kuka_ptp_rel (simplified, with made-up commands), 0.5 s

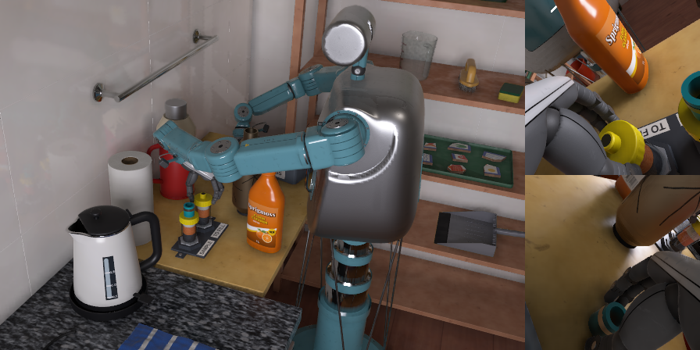R joints 65 52 -87 82 115 -58 -88, 425 -248 823, 0 0 -100, -19 98 0, 44, tips 15 17 125, 21 76 125, 4 76 126. L joints 76 6 -78 48 98 -108 -122, 460 83 912, -2 5 -100, 98 22 0, 48, tips 16 -14 124, 21 -77 125, 4 -78 125. Torso joints 342. Base. Camera -45 1546 1849, 19 -86 -48, -97 -25 5

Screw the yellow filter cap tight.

R: GRIP(43.8)
L: PTP_REL {A1 -0.25, A2 0.45, A3 0.42, A4 0.49, A5 0.25, A6 0.40, A7 1.18}
L: GRIP(54.8)
L: SET_thumb({thumb_x 1.1, thumb_y 20.0, thumb_z 2.2})
L: SET_index({index_x 0.3, index_y -13.9, index_z 1.3})
L: SET_middle({middle_x -0.9, middle_y -9.9, middle_z 1.3})
